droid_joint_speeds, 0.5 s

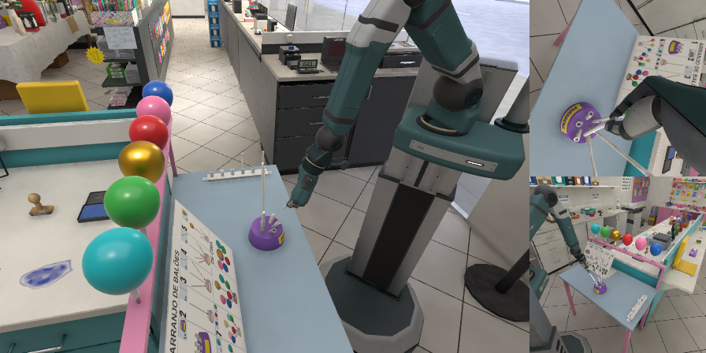R joints 40 40 128 -14 -64, 373 -299 85, -27 -48 -83, 90 17 -39, 0, tips 16 36 124, 16 55 126, 6 44 68. Torso joints 829. Base. Camera 978 -18 673, -67 -43 -60, -55 83 3

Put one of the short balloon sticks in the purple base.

[-0.18, 0.29, -0.27, 0.08, -0.28, 1.00, 0.000, 0.000, 0.000, 0.000, 0.000, 0.000, 0.000, 0.000, 0.000, 0.000, 0.000, 0.000, 0.000]
